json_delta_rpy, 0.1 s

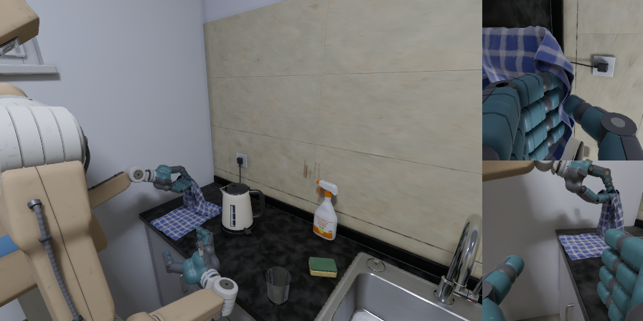R 381 -65 926, 31 95 -4, 95 -31 -1, 109, tips 0 -69 181, 43 66 184, 14 66 184, -14 66 184, -43 66 184. L 665 238 1019, 90 -16 -41, 41 -7 91, 0, tips 0 13 181, 43 -9 184, 14 -9 184, -14 -9 184, -43 -9 184. Camera -59 -652 1515, 76 55 -34, 58 -81 -3

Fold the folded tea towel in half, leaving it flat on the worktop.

{"left": {"position": {"x": -6.4, "y": 1.3, "z": -5.0}, "rotation": {"roll": -0.1, "pitch": -0.2, "yaw": 0.3}}}
